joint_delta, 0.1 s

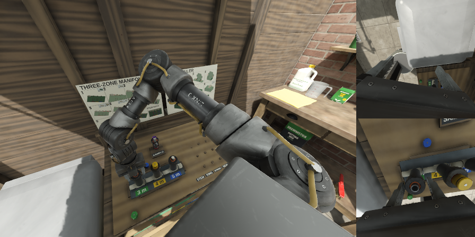R joints 107 4 -129 111 -49 4 -154, 443 -78 132, 0 0 -100, -23 -97 0, 57. L joints 140 46 -132 121 -72 27 -151, 440 354 346, 0 0 -100, 80 -60 0, 110. Torso joints 817. Base. Camera 115 -56 694, 58 -51 -64, -66 -75 0

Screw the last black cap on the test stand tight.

R500500500499500501499486 B500500500
